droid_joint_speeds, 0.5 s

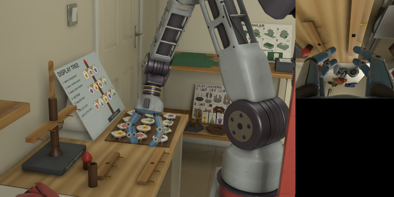R joints 39 24 127 28 47 117, 631 -165 97, 4 41 -91, -100 -1 -5, 42, tips 18 -29 147, 18 29 146, -18 29 146, -18 -29 146. Torso joints 385. Base. Camera 315 976 614, 25 -92 -30, -96 -27 2

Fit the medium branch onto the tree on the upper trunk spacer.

[0.06, 0.10, 0.07, 0.02, -0.07, -0.08, 0.67, 0.000, 0.000, 0.000, 0.000, 0.000, 0.000, 0.000, 0.000, 0.000, 0.000, 0.000, 0.000, 0.000, 0.000, 0.000, 0.000]
